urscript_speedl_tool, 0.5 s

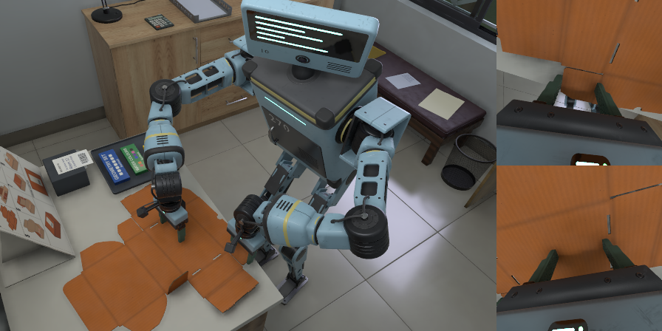R -159 1066 756, 0 100 0, -68 0 73, 84. L 61 1067 683, -4 100 3, -69 -5 72, 62. Base. Camera 1081, 5 71 70, 100 -8 0

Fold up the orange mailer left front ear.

speedl(in_tool([-0.001, -0.001, -0.002, 0.00, 0.00, 0.00]), a=5) # right
rq_move(60) # right
speedl(in_tool([0.000, 0.013, -0.050, 0.00, 0.00, 0.00]), a=5) # left
rq_move(116) # left
set_base([0.000, 0.000, 0.000])
